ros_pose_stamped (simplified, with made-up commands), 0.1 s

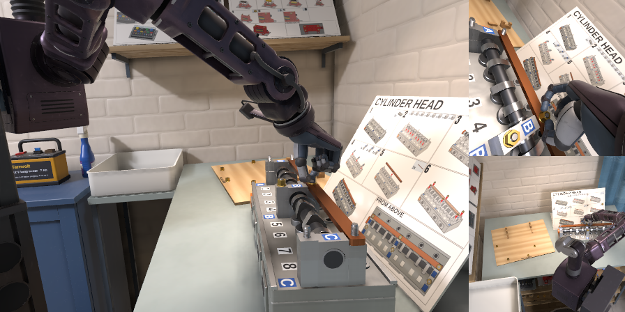R 262 -573 131, 0 0 -100, 94 -34 0, 0, tips 6 29 90, 23 47 91, 6 38 58, -8 34 53, -18 33 47. Base. Camera -214 -808 294, 74 64 -21, 65 -76 -5
pose: {position: {x: 0.2615, y: -0.5734, z: 0.1305}, orientation: {x: -0.818, y: -0.576, z: 0.001, w: 0.002}}
gripper: {position: 0.0001}
thumb: {thumb_x: 0.0060, thumb_y: 0.0295, thumb_z: 0.0899}
index: {index_x: 0.0227, index_y: 0.0467, index_z: 0.0912}
middle: {middle_x: 0.0056, middle_y: 0.0376, middle_z: 0.0581}
ring: {ring_x: -0.0080, ring_y: 0.0343, ring_z: 0.0526}
little: {little_x: -0.0182, little_y: 0.0331, little_z: 0.0473}
base: {forward: 0.0000, left: 0.0000, turn_left: 0.000}

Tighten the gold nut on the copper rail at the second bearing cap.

pose: {position: {x: 0.2615, y: -0.5733, z: 0.1306}, orientation: {x: -0.818, y: -0.576, z: 0.001, w: 0.002}}
thumb: {thumb_x: 0.0120, thumb_y: 0.0345, thumb_z: 0.0889}
index: {index_x: 0.0197, index_y: 0.0417, index_z: 0.0892}
middle: {middle_x: 0.0056, middle_y: 0.0376, middle_z: 0.0573}
ring: {ring_x: -0.0081, ring_y: 0.0343, ring_z: 0.0519}
little: {little_x: -0.0180, little_y: 0.0331, little_z: 0.0469}
